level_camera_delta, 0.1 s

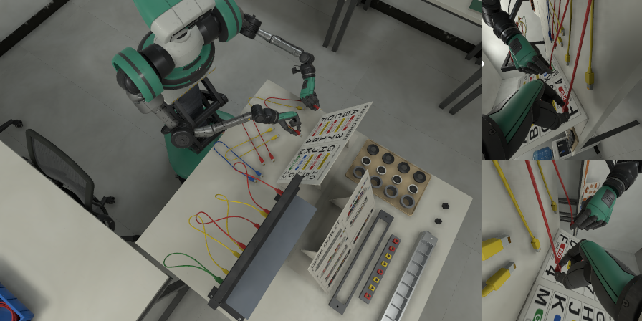R 250 1242 618, 61 58 -54, 67 -1 74, 1, tips 15 36 124, 16 59 125, 7 45 63, -10 43 56, -22 41 51. L 347 1244 748, 64 58 -51, 62 0 78, 3, tips 15 -33 125, 16 -58 126, 7 -45 63, -10 -43 56, -22 -42 51. Base. Camera 1310, 0 93 36, 100 0 0

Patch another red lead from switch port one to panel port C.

R499450498500500500499t502517493i503483494m500500500r500500500l501499501 L499452498500500499498t501491498i501509497m500500500r500500500l501500501 B500500500
